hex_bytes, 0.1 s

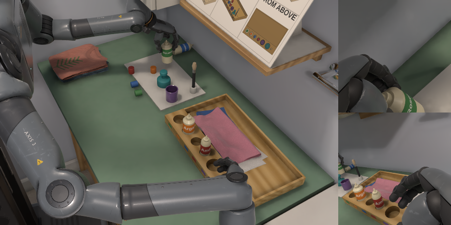R 104 814 619, -50 64 59, 71 -8 70, 50, tips 16 14 124, 27 80 124, 6 80 125, -16 80 121. L -17 889 1313, 3 100 2, -92 4 -38, 37, tips 17 -20 123, 26 -73 124, 6 -73 125, -13 -41 57. Camera 991, -1 69 72, 100 1 0

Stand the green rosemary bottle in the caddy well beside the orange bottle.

8008008008008008007AD80080080080080080080080080080080080083F83B77A88B800809C5F800800800800800800800800800800800800
